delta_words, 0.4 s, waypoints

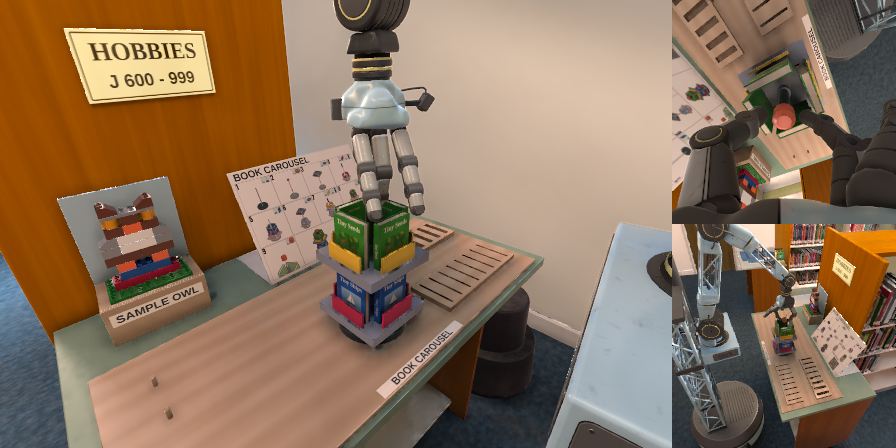R 54 198 545, 0 100 0, 18 0 -98, 43, tips 0 -35 176, 30 124 157, 0 31 178, -30 122 159. Camera 499, -2 43 90, 100 5 0

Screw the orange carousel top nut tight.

R right 0 ccw 22 close 13t500507500i500500500m500494500r500502498
